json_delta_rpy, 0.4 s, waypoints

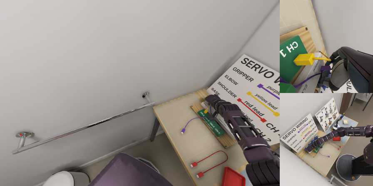R 689 -38 865, 56 -20 -81, 43 90 8, 4, tips 12 27 90, 15 50 92, 5 38 53, -8 36 47, -18 35 43. Base. Camera 106 50 1430, 46 42 -78, 67 -74 0

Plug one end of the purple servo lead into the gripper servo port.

{"arm": {"position": {"x": -1.2, "y": -0.7, "z": -10.5}, "rotation": {"roll": -0.2, "pitch": 0.3, "yaw": 0.0}, "grip": 0.00, "thumb": {"thumb_x": 3.9, "thumb_y": 14.7, "thumb_z": -7.8}, "index": {"index_x": 2.7, "index_y": -15.1, "index_z": -9.0}, "middle": {"middle_x": 0.0, "middle_y": 0.0, "middle_z": -0.1}, "ring": {"ring_x": -0.1, "ring_y": 0.1, "ring_z": -0.1}, "little": {"little_x": 0.3, "little_y": 0.0, "little_z": -0.1}}}
